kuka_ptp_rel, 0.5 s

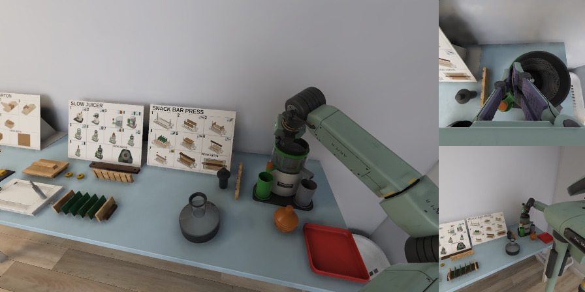R joints 46 93 -69 103 -105 80 42, 842 89 235, 56 21 -80, 27 -96 -6, 5. Torso joints 618. Base. Camera 235 39 605, 73 36 -58, 45 -90 0

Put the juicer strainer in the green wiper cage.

PTP_REL {A1 0.02, A2 -0.15, A3 -0.12, A4 -0.01, A5 -0.11, A6 -0.19, A7 -0.02}
GRIP(19.8)
